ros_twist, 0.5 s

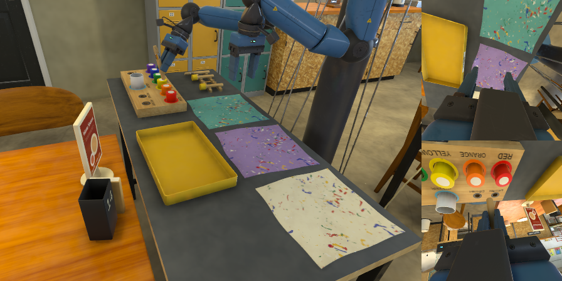R 571 -129 157, 53 27 -80, -41 91 3, 14. L 352 132 214, 4 -3 -100, -96 -26 -3, 60. Base. Camera 663 914 509, -23 -81 -54, -97 24 5

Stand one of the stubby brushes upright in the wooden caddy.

right_twist: {linear: {x: 0.113, y: 0.086, z: -0.046}, angular: {x: 0.12, y: -0.37, z: 0.06}}
right_gripper: {position: 0.009}
left_twist: {linear: {x: -0.001, y: 0.000, z: 0.000}, angular: {x: 0.00, y: 0.00, z: 0.00}}
left_gripper: {position: 0.060}
cmd_vel: {linear: {x: 0.000, y: 0.000}, angular: {z: 0.000}}
